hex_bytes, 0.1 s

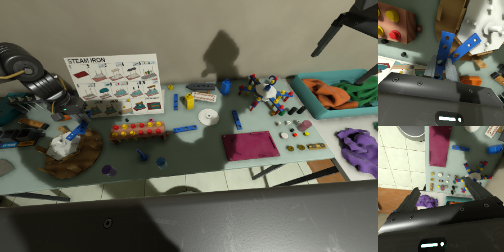R 375 208 317, 0 100 0, -43 0 90, 110. L -472 511 354, 1 100 0, -99 1 -13, 23. Base. Camera 1450, 0 84 54, 100 0 0

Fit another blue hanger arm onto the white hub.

8008008008008008000007E09567FC80180469BDCF800800800
